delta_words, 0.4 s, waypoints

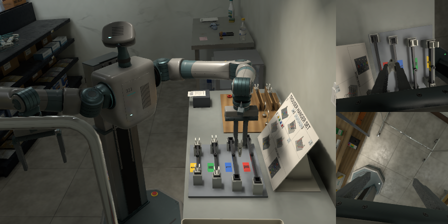R -509 691 977, 0 100 0, -97 0 -26, 128. L 245 777 1155, -1 100 1, -100 -1 8, 22. Base. Camera 974, -4 47 88, 100 8 0

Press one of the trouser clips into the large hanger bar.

R right 0 L left 24 down 29 near 71 tipnear 1 close 22 B500500500
